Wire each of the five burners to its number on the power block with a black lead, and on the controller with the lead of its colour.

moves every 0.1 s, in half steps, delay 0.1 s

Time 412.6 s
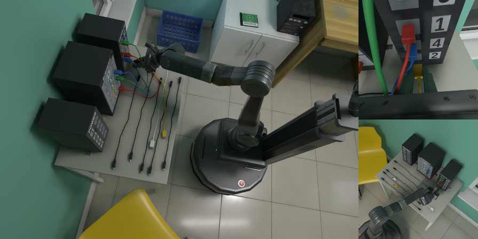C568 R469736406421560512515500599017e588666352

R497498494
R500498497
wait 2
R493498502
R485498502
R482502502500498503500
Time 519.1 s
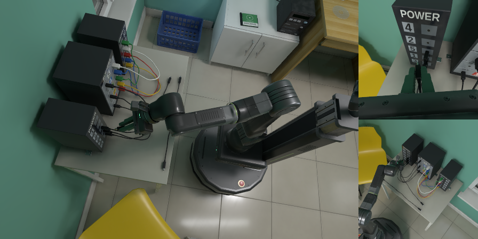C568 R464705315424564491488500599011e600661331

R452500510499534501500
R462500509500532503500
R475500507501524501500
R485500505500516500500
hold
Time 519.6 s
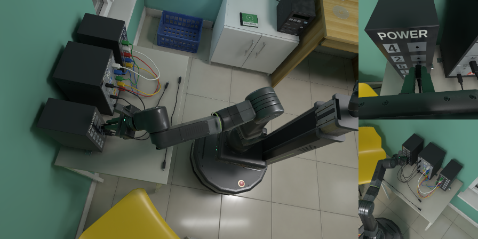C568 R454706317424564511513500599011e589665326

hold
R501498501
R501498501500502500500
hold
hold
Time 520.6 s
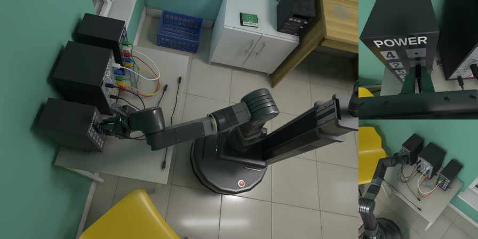C568 R451706317423563511514500599011e586666325

R478506504
R483506504500500503500
hold
hold
R490502502499500501500
R496500502500500500500
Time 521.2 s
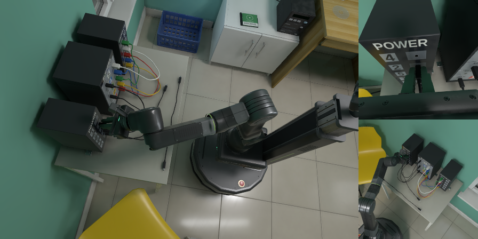C568 R450706317423563511515500599011e585666325

R503498500500500500500
R507496501500500500500
R507496501
R507496501
hold
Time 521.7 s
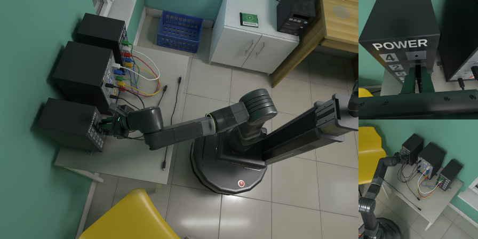C568 R450706317423563511515500599011e586666325

hold
R504496501499500499510
R501498501499500499509
hold
hold
hold
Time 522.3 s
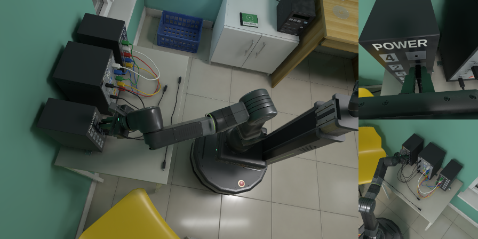C568 R450706317424564511515500599020e586666325

R506496500
R524486498
R548474495500502500506
R570468491500508500500
R584472488500514500500
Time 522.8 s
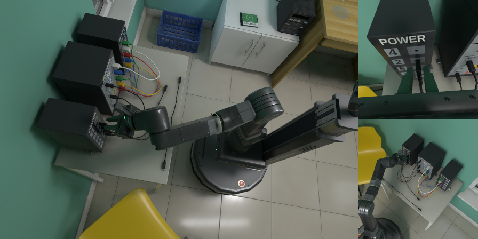C568 R459702316424564513517500599023e594663327

R592484489500524500500
R593494491500534500500
R592500492500538500500
R589502498500538500500
R580506511501538499500
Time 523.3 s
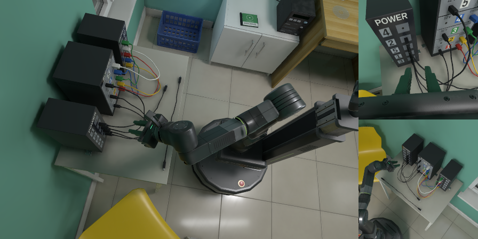C568 R484700314431563535545500589026e608660329

R569510525501538499500
R554516544500538500500
R543520559500538500500
R533526574500538500500
R525530583500536500500
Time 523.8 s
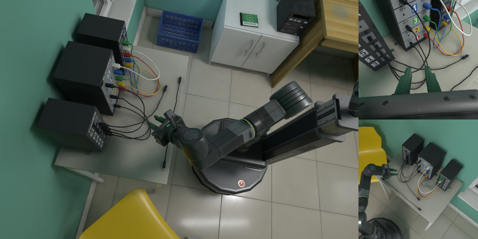C568 R498705326447563557573500568026e612659330

R522530588500536500500
R522528588501538499500
R522528588501538499500
R522530588500536500500
R523530587500536500500
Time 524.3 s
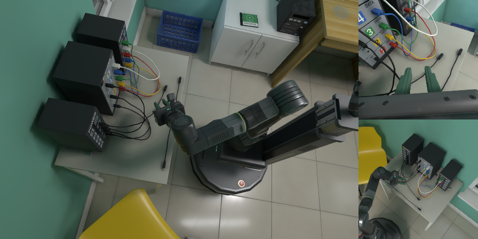C568 R504713350469563571592500539026e608660332

R522530585500538500500
R522532583500538500500
R519536577501538499500
R514544567503536500500
R511552556501536501500
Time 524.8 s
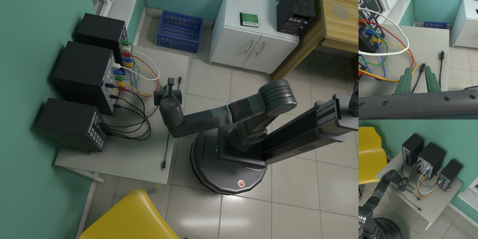C568 R509723372496563578600500505026e598662333

R506562541500536500500
R500566527500532500500
R496556516500524500500
R498538509500516500500
R499518501500508500500
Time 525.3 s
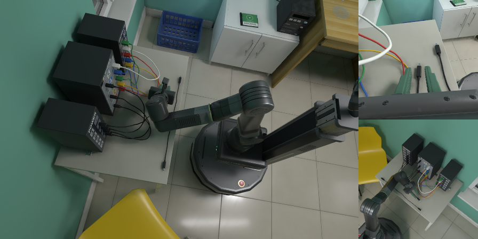C568 R509738379517563576598500479026e583666333

hold
hold
R503498500
R503500503
R505508513500498500500
R508518521500496500500
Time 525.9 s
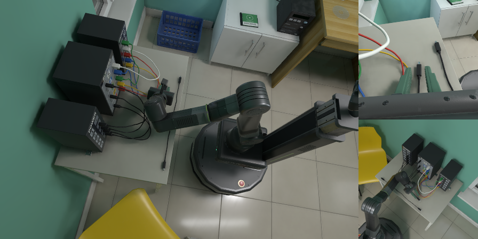C568 R509739380517563576598500478026e582667333

R506524520
R505526513500498500500
R502520504
R503512500
hold
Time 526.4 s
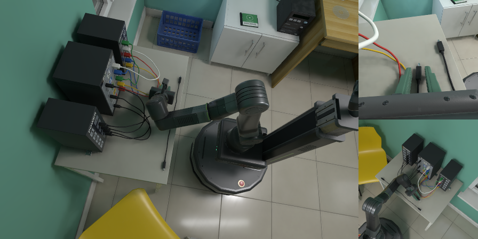C568 R510745383516562576598500480026e581667334

hold
R501500501500500500474
hold
hold
hold
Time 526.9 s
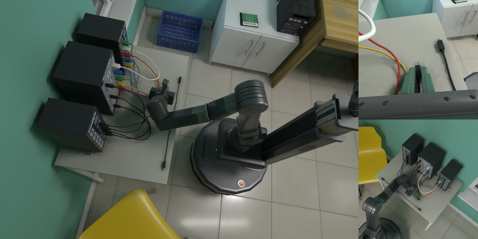C568 R510746383516562576598500480011e581667334

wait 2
R500478492501494501500
R501458482501486501500
R507454469500476500500
R510464460500468500500
R512476454500464500500
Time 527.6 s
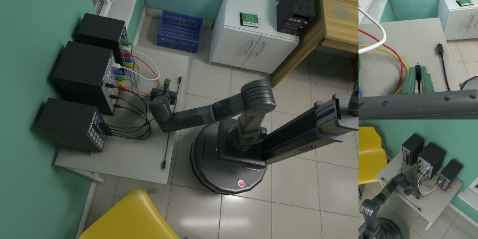C568 R510738378505562578600500493011e592663333

R514484453500462500500
R507484454500462500500
R495480458499464501500
R483476462497466500500
R476476467499468499500
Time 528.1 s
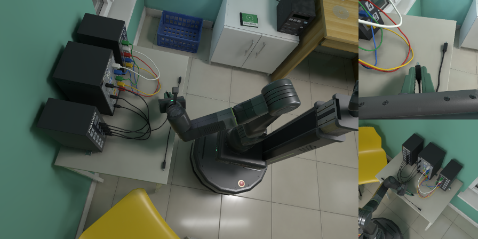C568 R511733366478562575596500528011e607660333

R475478474500474500500
R475482480500478500500
R468480481500476500500
R458478480500470500500
R448480485499466501500
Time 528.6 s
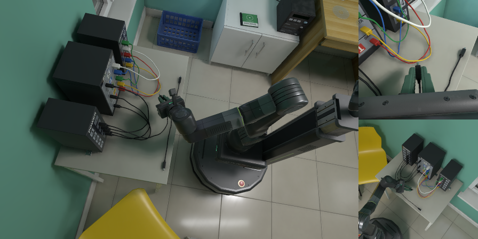C568 R503727359460563567586500551011e610659334

R442484490499464501500
R438490497501462501500
R435494503501462501500
R435496505500462500500
R434498507500462500500
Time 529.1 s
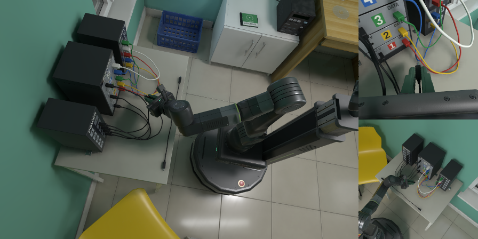C568 R486724358440562550563500577011e607660335

R437500507499462501500
R442498504499462501500
R449498502500462500500
R453498500501462501500
R459498492501468501500
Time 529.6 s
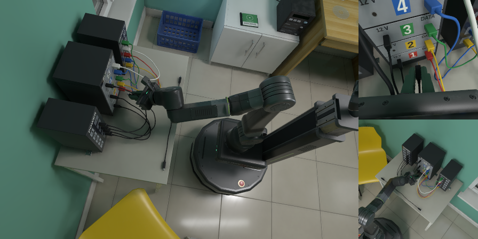C568 R470724359426563525532500595011e599661336

R465498484500474500500
R476498470500484500500
R483500462500492500500
R484498467
R484498479
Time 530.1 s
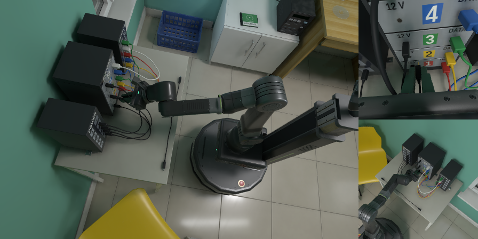C568 R461724352423562512516500599011e594663335

R490500491
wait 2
R501498499
hold
R500498500
R492498500
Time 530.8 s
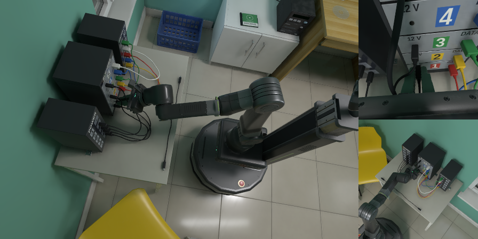C568 R459724350423562512515500599011e593663335

R483500504
R480502504501502501500
R480504504502502504500
R478504504
R475504504
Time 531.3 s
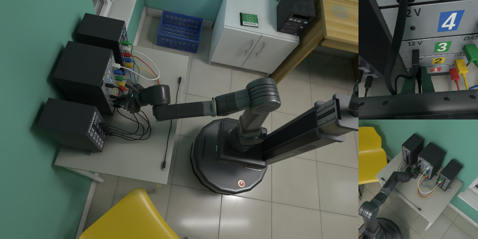C568 R456725351422561513516500599011e589664335

R475506504
hold
hold
R490502502
R497500500499500499500
